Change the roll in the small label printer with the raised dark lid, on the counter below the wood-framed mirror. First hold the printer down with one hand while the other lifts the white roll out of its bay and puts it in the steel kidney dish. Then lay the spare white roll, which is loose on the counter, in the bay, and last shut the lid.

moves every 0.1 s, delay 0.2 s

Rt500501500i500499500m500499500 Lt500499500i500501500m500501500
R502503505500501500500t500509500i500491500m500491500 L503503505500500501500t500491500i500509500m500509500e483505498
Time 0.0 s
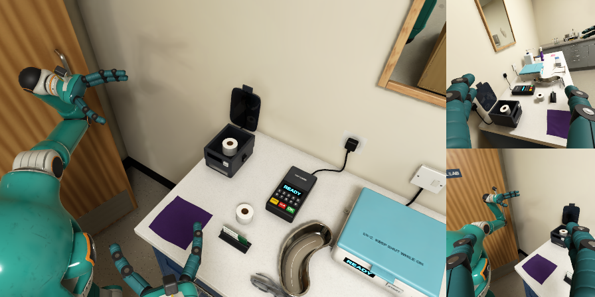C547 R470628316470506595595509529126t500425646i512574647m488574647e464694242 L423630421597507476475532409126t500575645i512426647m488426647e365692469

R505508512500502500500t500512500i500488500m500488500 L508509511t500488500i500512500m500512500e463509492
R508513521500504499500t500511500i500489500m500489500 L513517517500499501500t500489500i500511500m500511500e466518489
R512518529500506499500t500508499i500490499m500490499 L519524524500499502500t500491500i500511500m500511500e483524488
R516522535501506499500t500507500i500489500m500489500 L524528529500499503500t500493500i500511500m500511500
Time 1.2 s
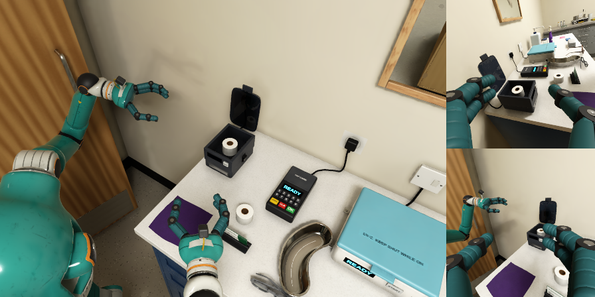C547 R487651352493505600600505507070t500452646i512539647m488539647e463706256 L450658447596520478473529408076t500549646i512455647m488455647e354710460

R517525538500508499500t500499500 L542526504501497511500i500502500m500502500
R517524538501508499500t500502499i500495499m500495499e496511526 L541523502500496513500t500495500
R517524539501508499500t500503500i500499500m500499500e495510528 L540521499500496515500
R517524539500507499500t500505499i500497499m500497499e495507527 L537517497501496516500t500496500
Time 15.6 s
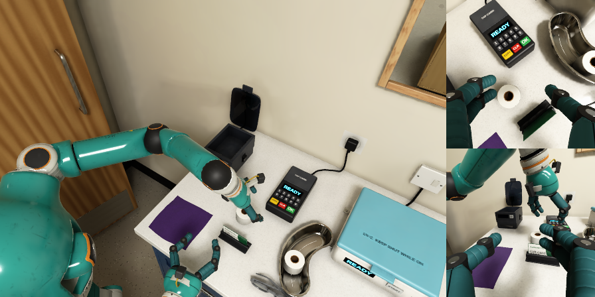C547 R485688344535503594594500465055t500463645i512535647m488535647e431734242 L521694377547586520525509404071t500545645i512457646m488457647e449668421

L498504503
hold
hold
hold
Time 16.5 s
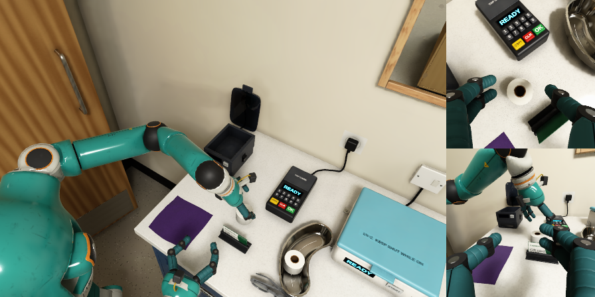C547 R485687343535503594594500465055t500463645i512535647m488535647e430733241 L517700381546586520526509404070t500544645i512457646m488457647e447672427

L499521500
L500519500t500496500i500504500m500504500
L500515500t500488500i500512500m500512500
L500512500t500488500i500512500m500512500
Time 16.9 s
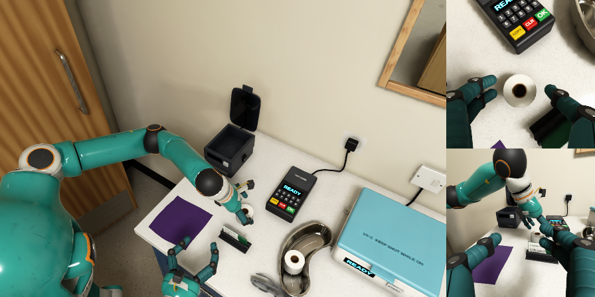C547 R485687343535503594594500465055t500463645i512535647m488535647e430734241 L516709382546586520526508404070t500544645i512457646m488457647e445677428

L500507500t500499500i500501500m500501500
Lt500497499i500502499m500502499
Lt500491498i500507499m500507499
Lt500484497i500512498m500512498
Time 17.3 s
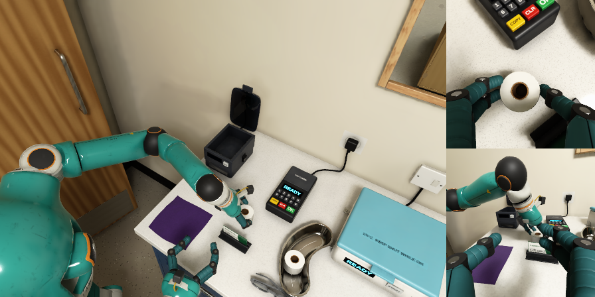C547 R485687343535503594594500465055t500463645i512535647m488535647e430734241 L517714382546586520526508404051t500534646i512467646m488466647e445680429

hold
Li500510498m500511498
L500498500t500487497
L500489500
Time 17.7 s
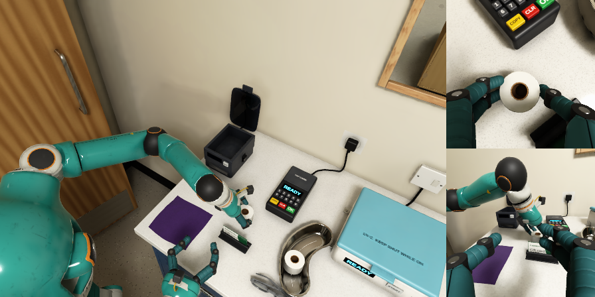C547 R485687343535503594594500465055t500463645i512535647m488535647e430734241 L517714382546586520526508404047t500532645i512469646m488468646e445680429

L500478500
L500468500
L500462500
L500457499
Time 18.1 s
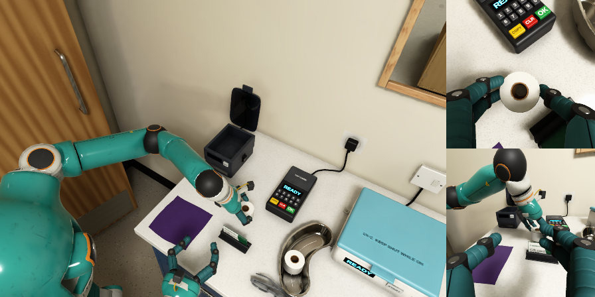C547 R485687343535503594594500465055t500463645i512535647m488535647e430734241 L517708382546586520526508404047t500532645i512469646m488468646e445677428

L500458500e502469498
L499460507500502500500e497466505
L497464516500505500500e490468515
L493476531499509500500e481481530
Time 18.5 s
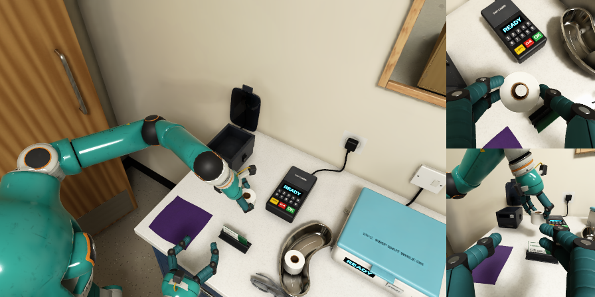C547 R485687343535503594594500465055t500463645i512535647m488535647e430733241 L516689382547586520525509404047t500532645i512469646m488468646e447666427

L489489544499512500500
L488498550500514500500
L488498550500514500500
L488499550500514500500
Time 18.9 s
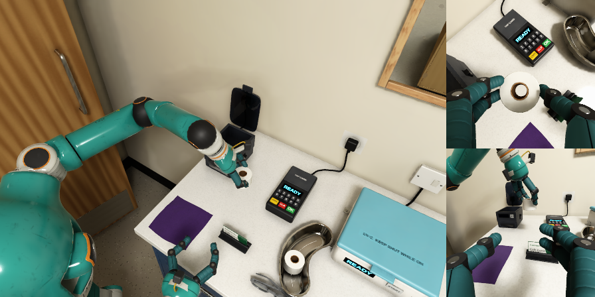C547 R485688343535503594594500465055t500463645i512535647m488535647e430734241 L513681397549586513511508401047t500532645i512469646m488468646e439658439

L488500550500515500500
L487501551500515501500e464507527
L487500550500513500500
L489503547500510500500
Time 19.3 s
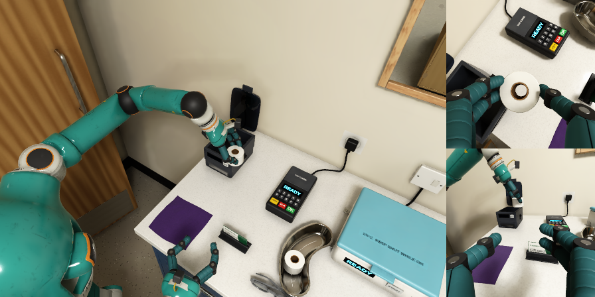C547 R485687343535503594594500465055t500463645i512535647m488535647e430734241 L508681419551586501488508401047t500532645i512469646m488468646e423659456

L490506542501506500500
L492507532501503500500
L494505522
L497503511
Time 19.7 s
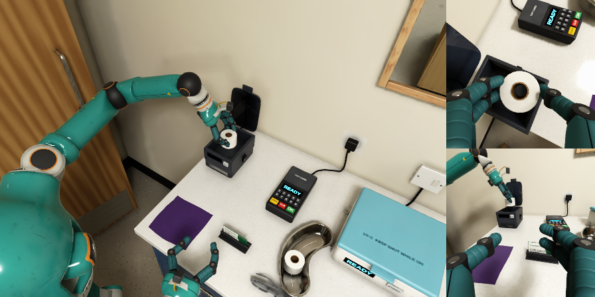C547 R485687343535503594594500465055t500463645i512535647m488535647e430733241 L504683438550586495476509403047t500532645i512469646m488468646e409660464

hold
hold
L500500500
hold
hold
L500500499
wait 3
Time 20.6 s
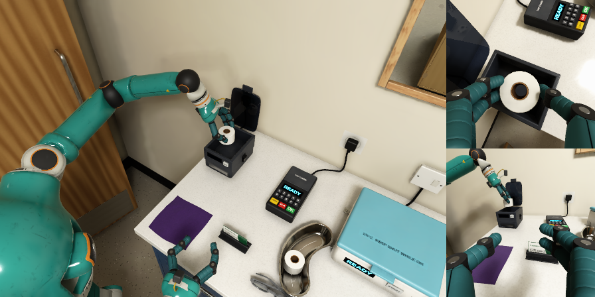C547 R485687343535503594594500465055t500463645i512535647m488535647e430733241 L503684442550586495475509404047t500532645i512469646m488468646e406660465

L504509504
L507518507
L507524507
L506525505
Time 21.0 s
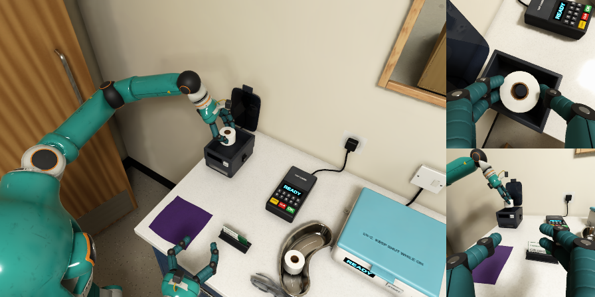C547 R485687343535503594594500465055t500463645i512535647m488535647e430733241 L504687443550586495475509404047t500532645i512469646m488468646e406661465

L503525503
L500524501
L499519500
L500512500
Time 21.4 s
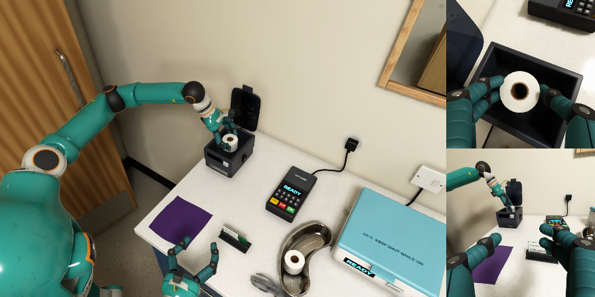C547 R485687343535503594594500465055t500463645i512535647m488535647e430733241 L506698445550586495475509403047t500532645i512469646m488468646e406665466

L500506500
hold
hold
Lt500494499i500505499m500506499
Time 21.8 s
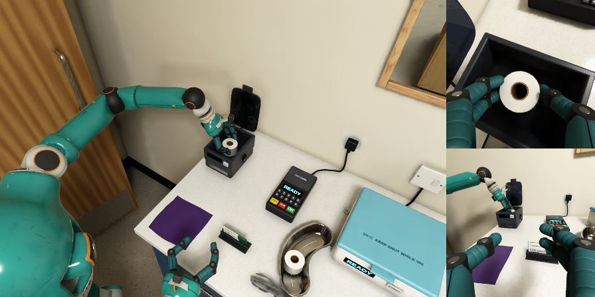C547 R485687343535503594594500465055t500463645i512535647m488535647e430733241 L506702445551586495475509403047t500532645i512469646m488468646e405667466

Lt500500501i500501500m500501500
Lt500502500i500498500m500498500
Lt500503500i500497500m500497500
Lt500503499i500496500m500496500
R500500500 Lt500505500i500495500m500495500
Lm500497500
hold
L500500500
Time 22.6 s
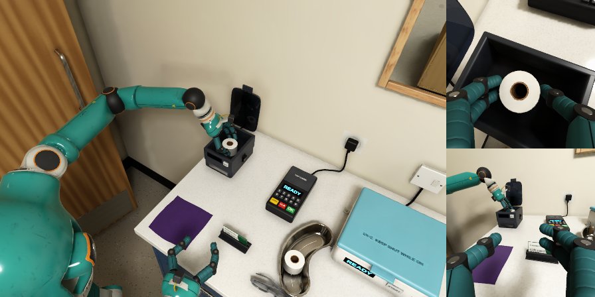C547 R485687343535503594594500465055t500463645i512535647m488535647e430734241 L506702445550586495475509403055t500537645i512464646m488464646e405667466

hold
L500494500
L500484500
L499475502500500499500t500508500i500492500m500491500
L497472505499498496500t500517500i500483500m500483500
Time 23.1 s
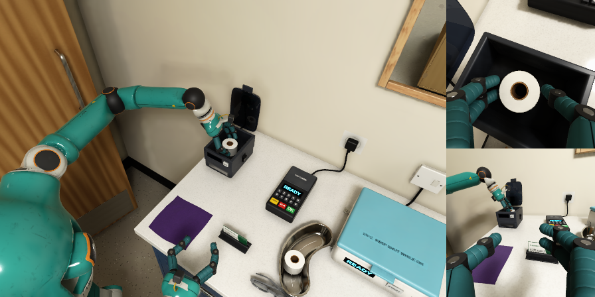C547 R485688343535503594594500465055t500463645i512535647m488535647e430734241 L506702445550586495475509403060t500539645i512462646m488462646e405667466

L494471511498496492500t500519500i500481500m500481500
L489473518498494488500i500486500
L487474521497493485500
L486474522497493483500
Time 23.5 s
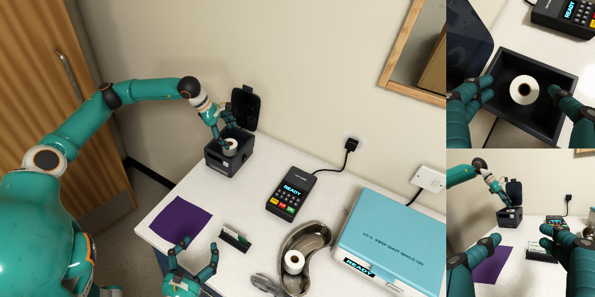C547 R485687343535503594594500465055t500463645i512535647m488535647e430733241 L505690448556583495479509403087t500553646i512449646m488449647e402663467

L488474522497493483500
L491475522497493484500
L498480521497494485500
L508485520497494486500
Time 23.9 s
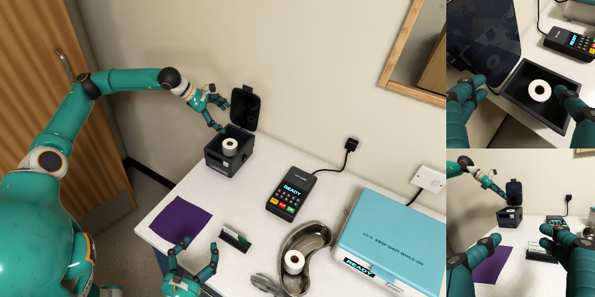C547 R485687343535503594594500465055t500463645i512535647m488535647e430733241 L499678458574567499492507401099t500559645i512442646m488442646e384655471

L518491519497494487500
L525495519498495488500
L527498513499496491500
L526499501499497494500
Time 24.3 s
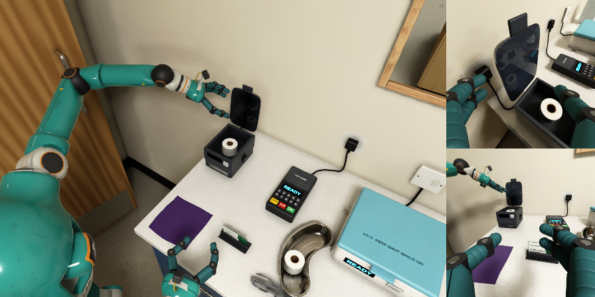C547 R485687343535503594594500465055t500463645i512535647m488535647e430733241 L503671466587550504503502400100t500559645i512442646m488442646e378652471

L521499490
L513497483500499501500
L503495479500499503500
L493493476499500506500
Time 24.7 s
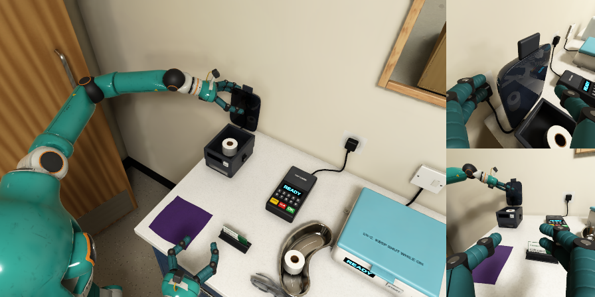C547 R485688343535503594594500465055t500463645i512535647m488535647e430734241 L514670468591541506507500400100t500559645i512442646m488442646e387661471

L486494472499500509500
L482495467499500511500
L480500464498500512500
L480506463498500513500m500502501
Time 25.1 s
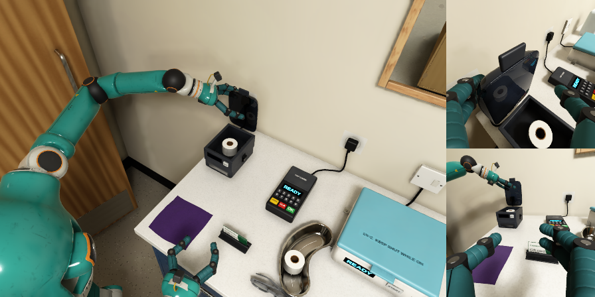C547 R485687343535503594594500465055t500463645i512535647m488535647e430733241 L512667457587549507508500400101t500559645i512442646m488441646e391659470

L481514464498500514500
L482520466498500514500m500503501
L483523471499500514500
L486526477499500513500
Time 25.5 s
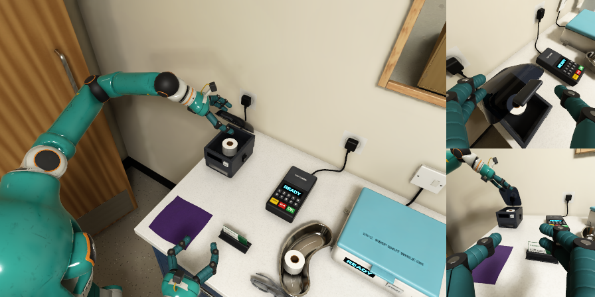C547 R485687343535503594594500465055t500463645i512535647m488535647e430734241 L502670441576565506508500400100t500559645i512442646m488441647e394658469

L489524483499500511500m500500499
L493521489499500509500
L496516492499501506500
L497513495499500504500m500499500
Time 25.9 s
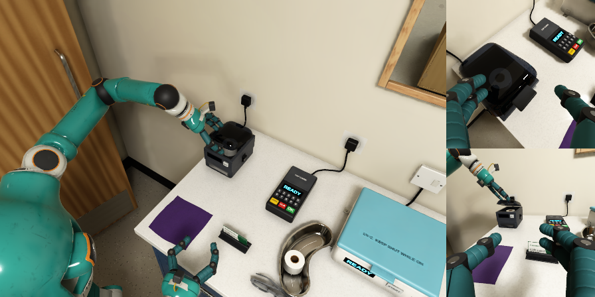C547 R485688343535503594594500465055t500463645i512535647m488535647e430734241 L495681431562578505508501400099t500559645i512442646m488443647e400660468

L498509497499500503500
L499507498
L500505499500500501500
L500502500
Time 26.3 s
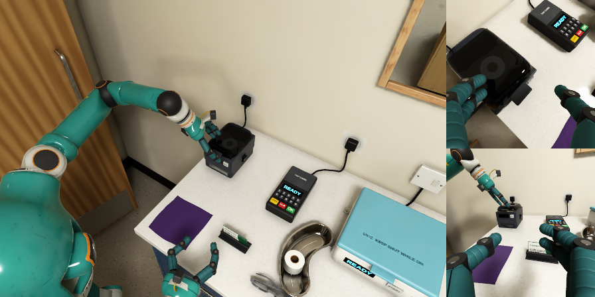C547 R485687343535503594594500465055t500463645i512535647m488535647e430733241 L494687429556582504508500400100t500559645i512442646m488442646e402661467

hold
Lm500502501
hold
L499495500m500503501
L497486499e500491499
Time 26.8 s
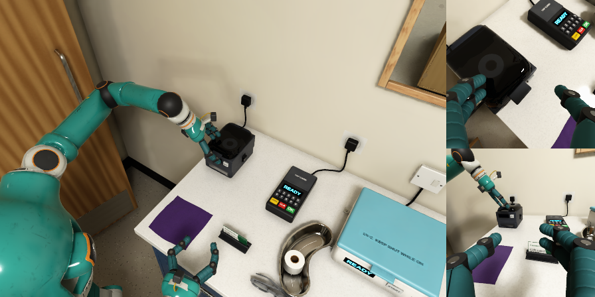C547 R485687343535503594594500465055t500463645i512535647m488535647e430733241 L493688428556583505508500400101t500559645i512442646m488440646e402662467

L490476498t500508500i500491500m500492500
L479471498t500510500i500490500m500490499
L468471499
L460474499
